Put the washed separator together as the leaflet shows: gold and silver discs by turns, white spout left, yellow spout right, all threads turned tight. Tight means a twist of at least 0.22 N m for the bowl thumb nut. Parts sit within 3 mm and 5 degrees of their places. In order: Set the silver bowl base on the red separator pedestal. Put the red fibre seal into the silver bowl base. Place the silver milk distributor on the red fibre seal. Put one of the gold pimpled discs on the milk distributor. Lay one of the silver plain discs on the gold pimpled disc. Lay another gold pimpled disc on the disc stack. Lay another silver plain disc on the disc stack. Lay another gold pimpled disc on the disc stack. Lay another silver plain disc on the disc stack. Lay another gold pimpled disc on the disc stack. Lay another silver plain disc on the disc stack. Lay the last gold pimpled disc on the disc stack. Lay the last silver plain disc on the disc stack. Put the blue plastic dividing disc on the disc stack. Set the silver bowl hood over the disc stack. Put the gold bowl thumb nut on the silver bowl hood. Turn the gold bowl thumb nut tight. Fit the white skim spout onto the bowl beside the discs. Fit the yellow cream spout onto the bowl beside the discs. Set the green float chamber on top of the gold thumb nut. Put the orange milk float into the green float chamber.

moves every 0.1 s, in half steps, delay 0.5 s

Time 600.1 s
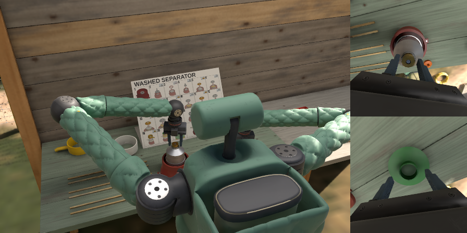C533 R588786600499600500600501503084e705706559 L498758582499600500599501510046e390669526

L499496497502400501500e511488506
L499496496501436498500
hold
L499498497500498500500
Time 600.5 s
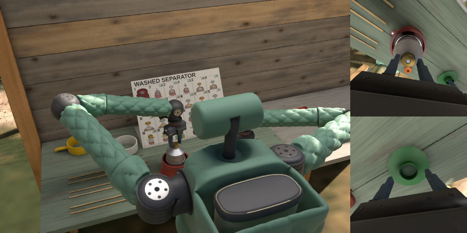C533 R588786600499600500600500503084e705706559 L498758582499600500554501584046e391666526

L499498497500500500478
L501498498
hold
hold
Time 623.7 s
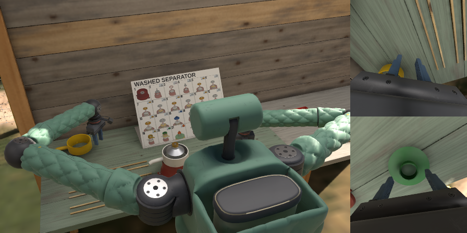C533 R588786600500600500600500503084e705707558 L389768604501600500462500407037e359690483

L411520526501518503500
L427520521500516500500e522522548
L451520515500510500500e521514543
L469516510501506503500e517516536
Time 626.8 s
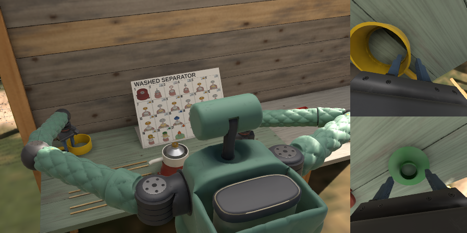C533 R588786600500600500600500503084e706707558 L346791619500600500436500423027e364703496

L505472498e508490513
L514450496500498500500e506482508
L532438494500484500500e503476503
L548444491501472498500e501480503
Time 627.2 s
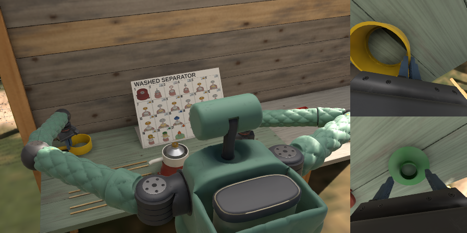C533 R588786600500600500600500503084e706707558 L346791619500600500436500423005e364703496

L558450491501464498500e501482503
L563458490500462500500e502486505
L565462489500462500500e502486505
L566468487501462498500e502488505
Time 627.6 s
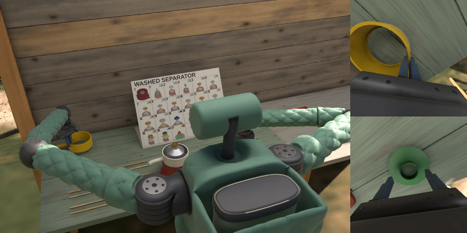C533 R588786600500600500600500503084e706706558 L349783618500600500440500420005e363699494

L565468489501460498500e505486510
L568470487500460500500e506488513
L570472488500462500500e507488515
L572470489501462498500e507488515
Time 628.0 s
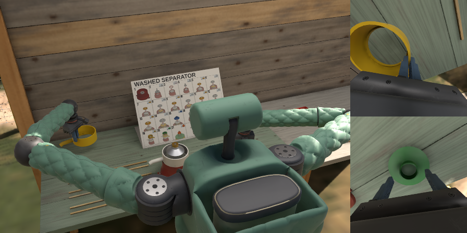C533 R588786600500600500600500503084e706706558 L364773616500600500467500406005e362693491

L570472488501462498500e509488518
L568474487500462500500
L568474487500462500500
L570474488501460498500
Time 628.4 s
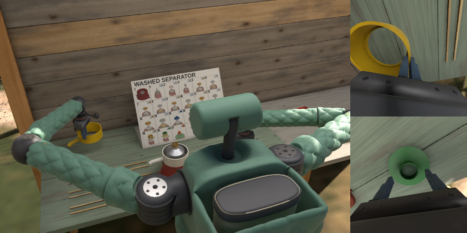C533 R588786600500600500600500503084e705706558 L376768614499600500492500400005e361689489

L567476489501462498500
L568474487498462499500e513486524
L568474487498462499500e515480524
L570472488500460500500
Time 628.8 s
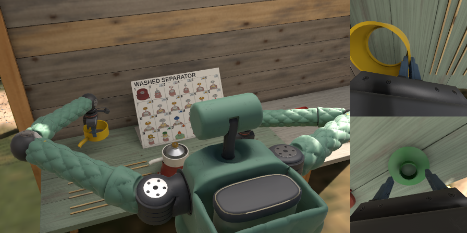C533 R588786600500600500600500503084e705706558 L391763612499600500521501402005e362686490

L572474487501460498500
L570472488501462498500
L568474487500462500500e517484529
L568474487500462500500e519484532
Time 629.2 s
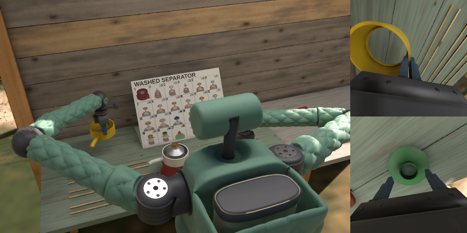C533 R588786600500600500600500503084e705706558 L406758610500600500547500412005e363682492

L568476487500462500500e519482530
L568474487501460498500
L568474487501460498500
L568474487500462500500
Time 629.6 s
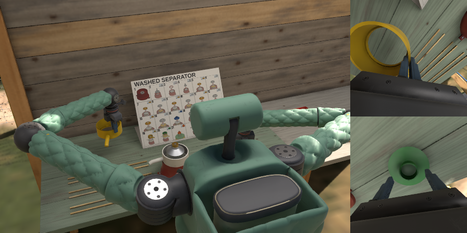C533 R588786600499600500600500503084e706707558 L423753608500600500573500432005e366678495

L568474487500462500500e526480536
L568474487500462500500e526478534
L570474486500462500500e527480537
L568474486500460500500e529482538
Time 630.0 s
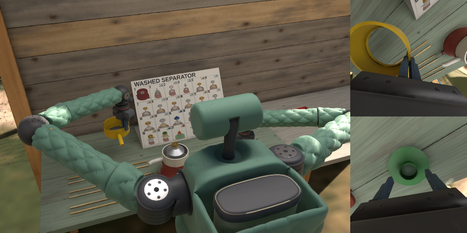C533 R588786600499600500600501503084e705707558 L436748606500600500588500453005e369674499

L568472487501460498500e531480538
L565476489501462498500e532480536
L568474487500462500500
L568474486500462500500
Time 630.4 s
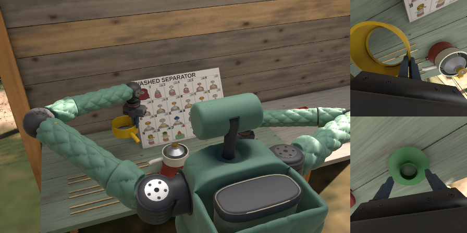C533 R588786600499600500600501503084e705706558 L450744603500600500598501479005e373669504

L570472488500462500500
L568474487501460498500e541476540
L568478487501462498500e542474538
L568478486500462500500
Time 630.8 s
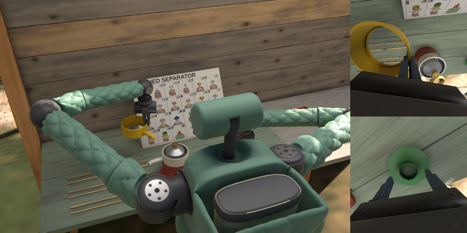C533 R588786600500600500600500503084e705706559 L465739601500600500600500508005e379663510

L570482486500462500500
L570486488500462500500
L568494487501462498500e550484540
L570504486501460498500e551484541
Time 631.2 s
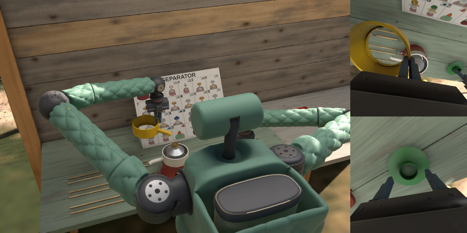C533 R588786600499600500600501503084e705706559 L480734599500600501593500536005e386656516

L563520488500462500500e548494544
L553536489500464500500e544506545
L534552493501470498500e531520538
L517560493501478498500e521532532
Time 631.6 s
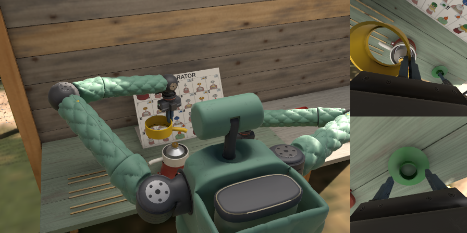C533 R588786600499600500600500503084e705706559 L497732597500600501577500564005e395651523

L504556495500490500500e512532525
L499550496e511530523
L499538497e508528520
L499528497e507526517
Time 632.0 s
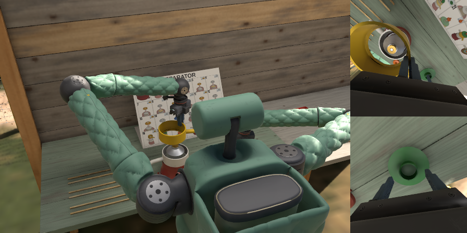C533 R588786600499600500600501503084e705706559 L507741595500600500559500581005e403650530

L499512497e506518513
Le505512510
hold
hold
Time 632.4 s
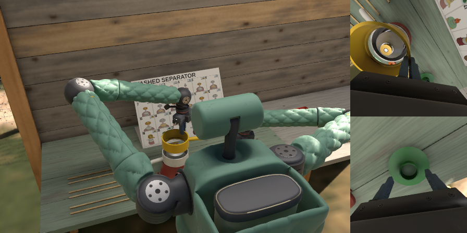C533 R588786600499600500600501503084e705706559 L508752595500600500556500583005e405655533

L499498497
hold
hold
hold
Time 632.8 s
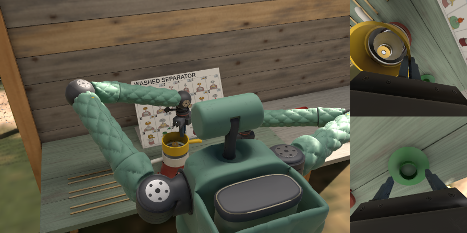C533 R588786600499600500600501503084e705706559 L508753595500600501556500583005e405656534

hold
hold
L497496497
L495496496
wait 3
L501502498498498499500
L499506497498496499500
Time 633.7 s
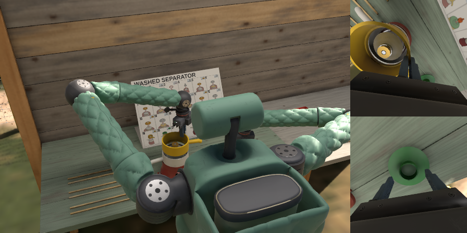C533 R588786600499600500600501503084e705706559 L508753595500600501557500582005e404656534

L499510497
L499512497
L499514496
L499512496
L499506497
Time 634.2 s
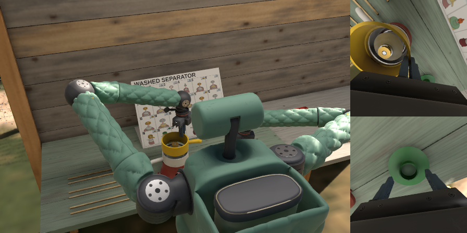C533 R588786600499600500600501503084e705706559 L507754595500600500556500583005e404657534

hold
hold
hold
hold
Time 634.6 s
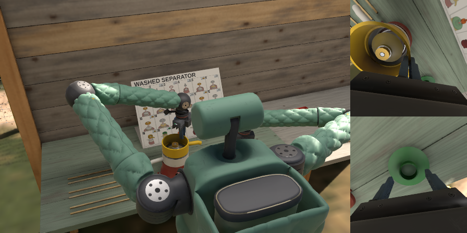C533 R588786600499600500600501503084e705706559 L507757595500600500555500583005e404659535

R499514497 L499500497
R499530497 L499504497
R499538497
R498534499 L499500497502500501515
R499528497
